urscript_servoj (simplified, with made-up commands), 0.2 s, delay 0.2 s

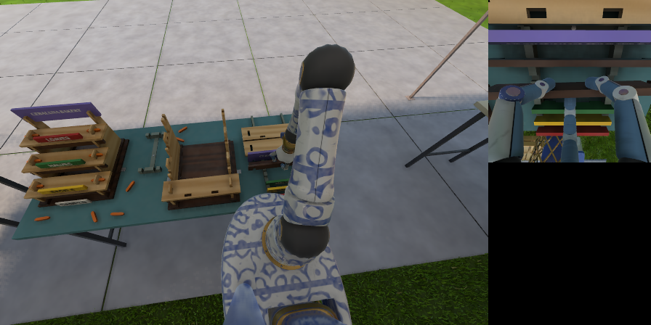R joints 11 42 -5 126 27 9 79, 383 -94 84, 11 0 -99, -50 -87 -5, 34, tips 0 -33 147, 31 17 147, -5 4 144. Torso joints 590. Base. Head -7 60. Camera -61 143 845, 53 -6 -85, -12 -99 -1
servoj([0.1873, 0.7251, -0.0899, 2.2073, 0.4724, 0.1644, 1.3758])
rq_move(194)
set_thumb([0.000, -0.033, 0.147])
set_index([0.031, 0.017, 0.147])
set_middle([-0.005, 0.004, 0.144])
set_torso([0.590])
set_base([0.000, 0.000, 0.0000])
set_head([-0.1219, 1.0523])

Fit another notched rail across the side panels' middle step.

servoj([-0.1111, 0.4795, -0.2386, 2.3237, 0.3825, 0.3124, 1.6306])
rq_move(199)
set_thumb([0.000, -0.033, 0.146])
set_index([0.024, 0.017, 0.144])
set_middle([0.006, -0.004, 0.137])
set_base([0.000, 0.000, 0.0002])
